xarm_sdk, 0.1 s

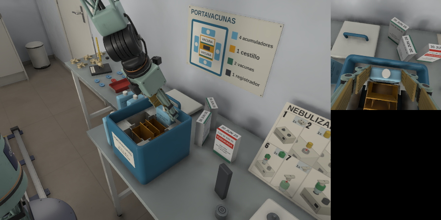R 688 -326 197, 44 1 -90, 1 -100 -1, 90. Camera 252 -875 712, 50 63 -59, 77 -63 -2
arm.set_servo_cartesian([688.1, -326.0, 197.2, -179.5, -25.9, 0.4])
arm.set_gripper_position(432)

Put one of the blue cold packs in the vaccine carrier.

arm.set_servo_cartesian([687.2, -325.6, 183.6, -179.6, -25.6, 0.4])
arm.set_gripper_position(390)
